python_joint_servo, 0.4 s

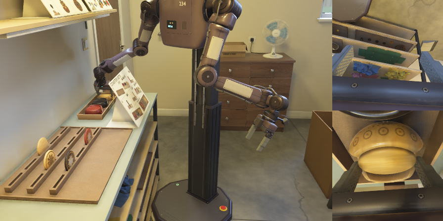R joints -19 34 47 45 -18 -59 -69, 57 -748 48, -37 -30 -88, 62 -79 1, 87. L joints 25 -7 137 94 -50 -103 -123, 86 412 69, 35 -29 -89, 64 77 0, 110. Torso joints 944. Base. Camera 1205 909 696, -68 -63 -37, -67 74 -2
right.servo_j([-0.333, 0.598, 0.815, 0.792, -0.306, -1.031, -1.202])
right.gripper.move(0.087)
left.servo_j([0.440, -0.116, 2.385, 1.641, -0.867, -1.801, -2.149])
left.gripper.move(0.110)
torso.move(0.944)
base.move(0.000, 0.000, 0.000)

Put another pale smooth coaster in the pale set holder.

right.servo_j([-0.330, 0.599, 0.815, 0.782, -0.307, -1.026, -1.204])
right.gripper.move(0.097)
